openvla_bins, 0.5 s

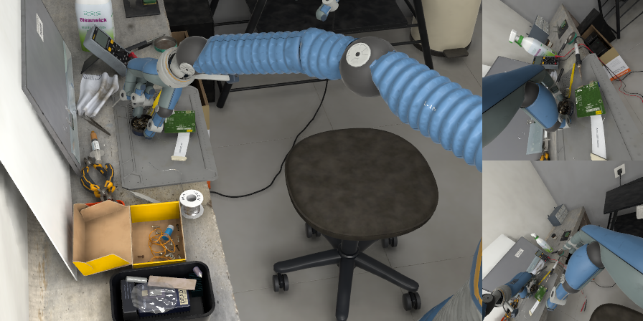R 154 -391 1902, -79 62 5, -39 -55 74, 154, tips 26 -17 196, 37 167 199, 7 168 200, -22 168 194. L -235 -99 1950, -35 77 53, 44 64 -63, 32, tips 27 -36 198, 27 -115 199, 11 -72 102, -19 -69 90. Camera 1319, 1 -72 -70

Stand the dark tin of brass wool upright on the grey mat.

128 128 128 128 128 128 255 128 128 128 128 128 128 128 128 128 128 128 128 128 128 128 128 128 128 68 128 141 129 127 116 129 128 128 130 128 128 129
